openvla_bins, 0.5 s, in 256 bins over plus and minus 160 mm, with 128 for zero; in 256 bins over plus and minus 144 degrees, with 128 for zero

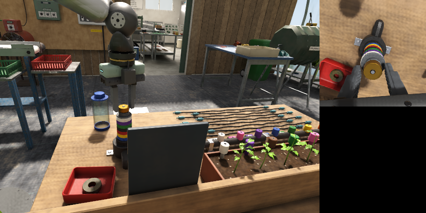R -104 -3 538, -6 91 42, 82 -20 54, 38. Camera 397, 6 -90 -42

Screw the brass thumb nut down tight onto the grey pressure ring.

128 128 128 128 128 128 0
